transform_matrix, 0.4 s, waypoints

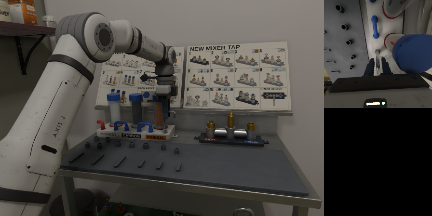R 670 -77 106, 0 0 -100, 100 8 0, 21. Camera -92 -338 343, 91 33 -25, 33 -94 -4
matrix: -0.083 0.997 0.001 0.670 0.997 0.083 0.003 -0.077 0.003 0.002 -1.000 0.106; gripper: 0.021

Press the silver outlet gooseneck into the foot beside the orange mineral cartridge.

matrix: -0.082 0.997 0.001 0.670 0.997 0.082 0.003 -0.077 0.002 0.001 -1.000 0.111; gripper: 0.024
